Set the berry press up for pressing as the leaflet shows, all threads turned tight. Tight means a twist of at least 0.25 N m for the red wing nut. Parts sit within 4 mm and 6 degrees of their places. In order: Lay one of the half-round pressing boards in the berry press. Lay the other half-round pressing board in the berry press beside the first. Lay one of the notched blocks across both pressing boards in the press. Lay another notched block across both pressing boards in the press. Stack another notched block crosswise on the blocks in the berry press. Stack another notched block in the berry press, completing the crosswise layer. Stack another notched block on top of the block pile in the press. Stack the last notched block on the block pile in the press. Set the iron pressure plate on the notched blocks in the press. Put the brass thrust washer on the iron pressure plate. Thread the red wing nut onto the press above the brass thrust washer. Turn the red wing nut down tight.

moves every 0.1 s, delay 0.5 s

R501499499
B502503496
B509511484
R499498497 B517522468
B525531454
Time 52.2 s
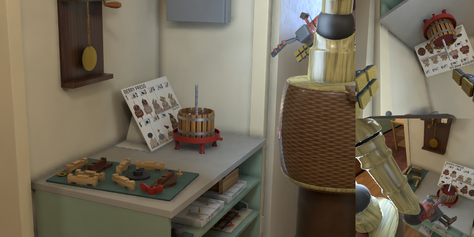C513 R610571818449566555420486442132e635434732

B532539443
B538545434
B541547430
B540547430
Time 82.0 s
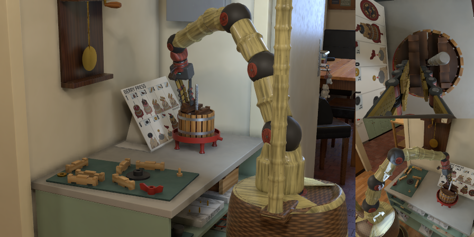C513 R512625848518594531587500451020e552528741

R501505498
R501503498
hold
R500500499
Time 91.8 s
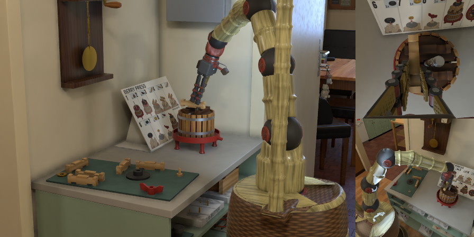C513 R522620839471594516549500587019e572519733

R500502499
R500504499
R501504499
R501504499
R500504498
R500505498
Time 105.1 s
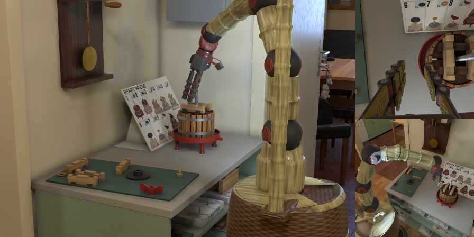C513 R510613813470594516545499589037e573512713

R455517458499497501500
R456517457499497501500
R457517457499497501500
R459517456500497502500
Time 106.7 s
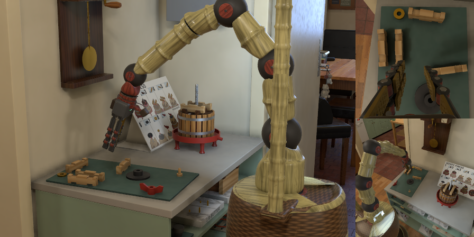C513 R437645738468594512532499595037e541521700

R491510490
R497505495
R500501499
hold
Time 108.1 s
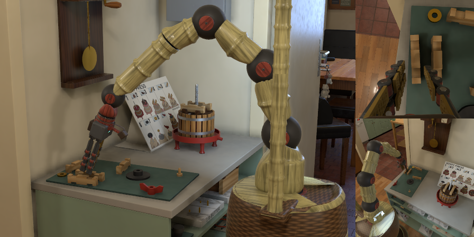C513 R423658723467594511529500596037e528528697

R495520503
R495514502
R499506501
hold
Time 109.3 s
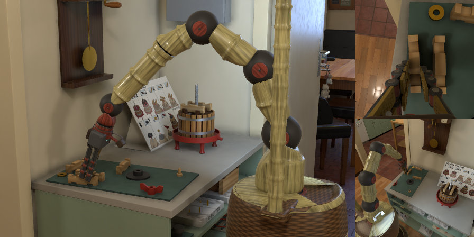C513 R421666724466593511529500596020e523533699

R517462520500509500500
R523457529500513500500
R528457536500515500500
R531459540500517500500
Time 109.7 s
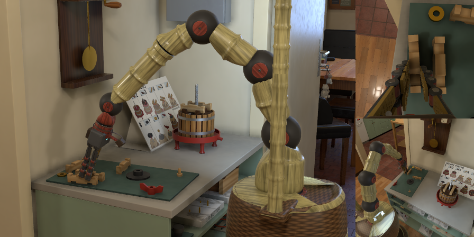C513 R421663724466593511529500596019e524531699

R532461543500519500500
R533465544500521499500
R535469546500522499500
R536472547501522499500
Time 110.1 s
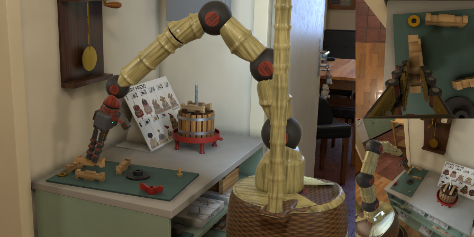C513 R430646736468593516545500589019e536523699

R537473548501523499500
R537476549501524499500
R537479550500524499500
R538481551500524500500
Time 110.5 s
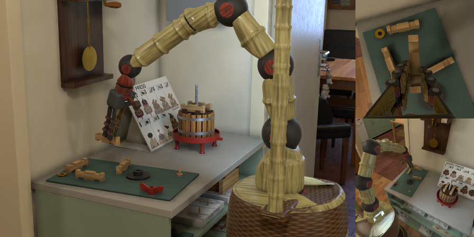C513 R443632754474593524569501572019e547518701

R539483551501524500500
R539484551501524499500
R539485551501524499500
R539488552501523499500
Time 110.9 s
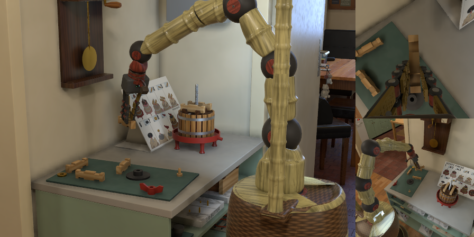C513 R458622775484594531589501545019e553516704

R539489551501523500500
R539489551501522500500
R539491551501521499500
R539493551501519499500
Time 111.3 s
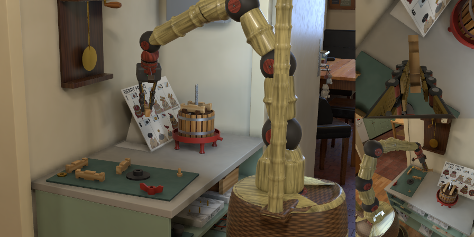C513 R474615797495594535599500512019e555516710

R538494550501518499500
R536496546501516500500
R532500540501513500500
R526504532501510500500
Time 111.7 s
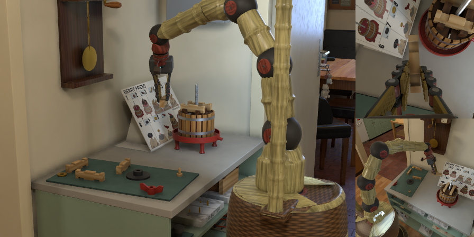C513 R490612819507594534598500480019e554519720

R520507524501507499500
R514509516501504499500
R509508510
R505504504501501500500
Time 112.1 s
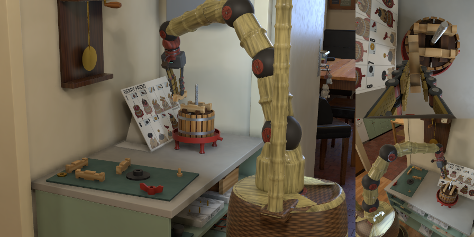C513 R505611839514594531591500458019e554524732

hold
hold
hold
hold
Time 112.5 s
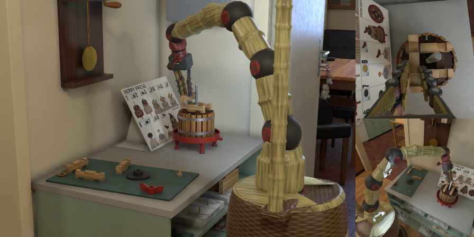C513 R511615847517594530587500451019e553527738

hold
hold
R500497497
hold
R500498498
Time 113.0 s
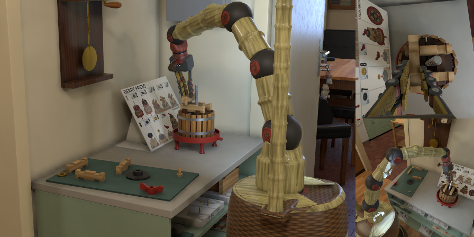C513 R512615848517594531587500451019e553527739

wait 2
R501500499
R502502499501501499500
R502504499
R501504498500501500500
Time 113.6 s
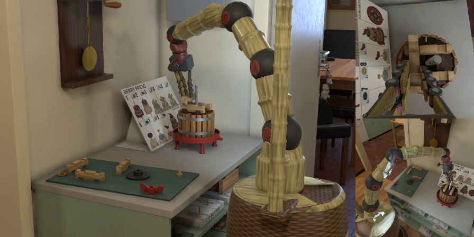C513 R512615847517594531587500451019e553527738

R500504498
R500505499
R500505499
R500504498
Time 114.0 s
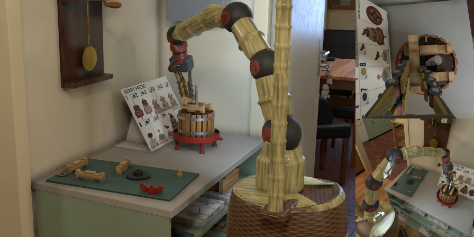C513 R512617848519593531587500450019e553528739

R501501498
R501500498
hold
hold
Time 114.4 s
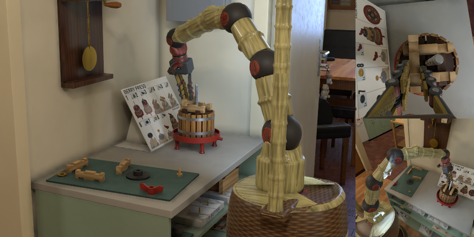C513 R512619848518593531586500449019e553528740

R500499499500500500510
R500498499500500500507
hold
hold
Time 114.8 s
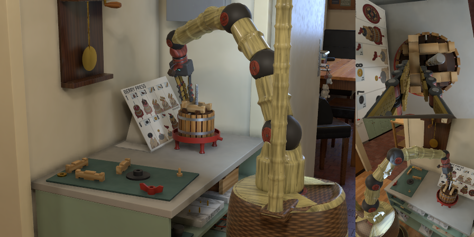C513 R512620848518593531586500450019e553528739

hold
R501496497
R499487495
R495479490
R485481478500499500500
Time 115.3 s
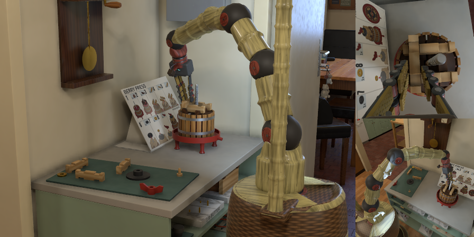C513 R512620848518593531586500449027e553528740

R475490466500498500514
R468498456500497500500
R465505452500496500500
R466512450499496500500
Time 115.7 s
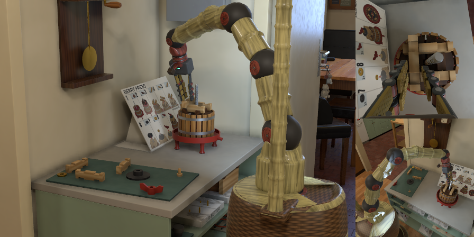C513 R511616846518593531586500450027e553527738

R468517451499496500500
R469521452499496501500
R469523452499495501500
R469523452499495501500
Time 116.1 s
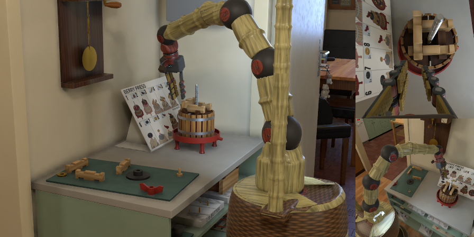C513 R498615829517593532588500453027e551523728

R468524452499495501500
R468524453499495501500
R469523454499495500500
R469523454499495501500
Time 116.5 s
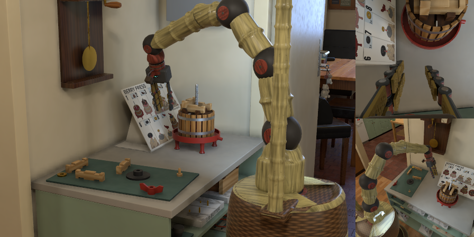C513 R484624808515593533591500459041e547522720

R469523453499495501500
R469523454499496501500
R469524456499496501500
R472524462499496501500
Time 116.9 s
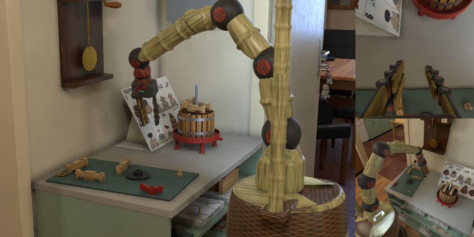C513 R470635788513593534594500466041e541524713

R476521468499497501500
R481519474499498501500
R485516480
R490512487499499501500
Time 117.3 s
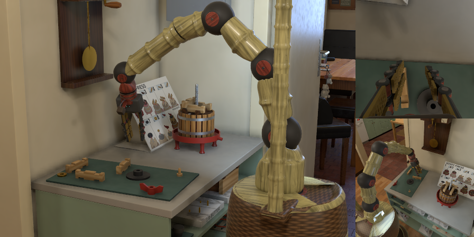C513 R457646768510593534596500472041e533527708

R493509491
hold
R500500499
hold
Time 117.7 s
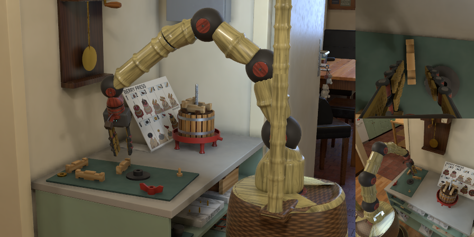C513 R448655756509594534597500475041e525532704

hold
hold
hold
R502498502
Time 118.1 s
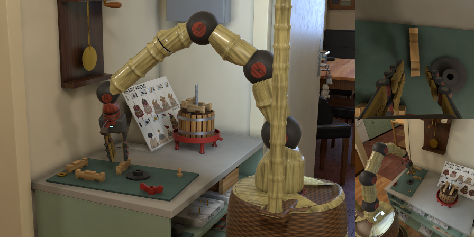C513 R445658753508594534597500476041e524534704

hold
Re491498503
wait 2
R502505503
R503511505500500500500
R504515506
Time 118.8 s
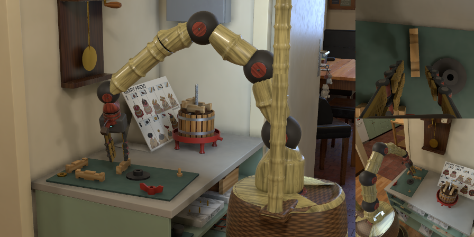C513 R446658754508594533597500476041e523533704

R503515506500500500460
R502512505500500500500
R502507504
R502502502
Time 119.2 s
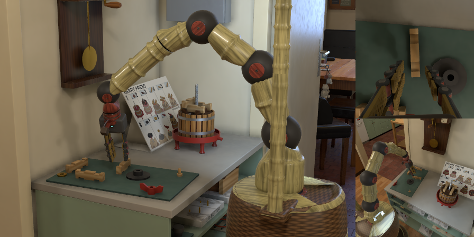C513 R446659754508594533597500476041e522534705

hold
hold
hold
hold
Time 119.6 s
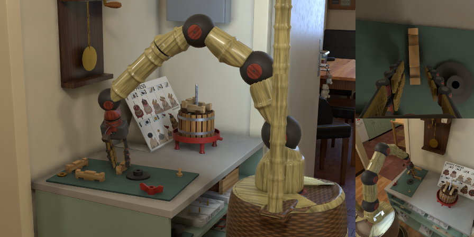C513 R446666757509594533597500476038e520537707

hold
R501491500
R503483502
R514474511500501500500
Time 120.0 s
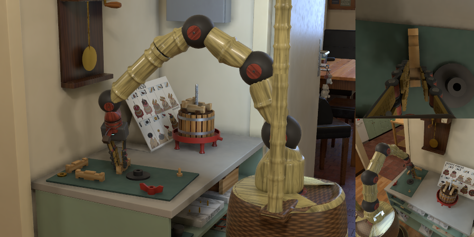C513 R447666757509594533597500476020e520537707

R527470522500502500500
R537465530500503500500
R541462532500503500500
R544462532500504499500
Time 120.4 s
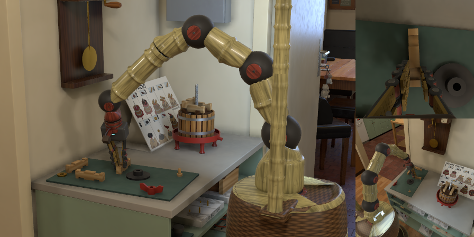C513 R446664757509594534597500476019e521535707

R546463531500504499500
R547464530500505499500
R547464530501505499500
R548466531501505499500
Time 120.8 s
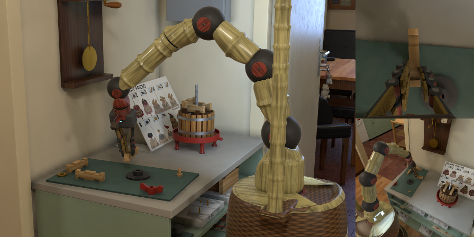C513 R458652767509594533596501473019e535526709

R548467532500505499500
R547468535500505499500
R544469538500505499500
R541471542501505499500
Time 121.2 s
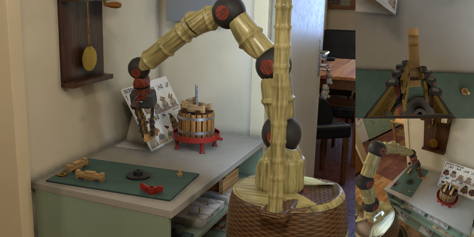C513 R477636780511594532594501467019e550519709

R539473546501505499500
R536476550501504499500
R533480551501504499500
R528488550501503499500
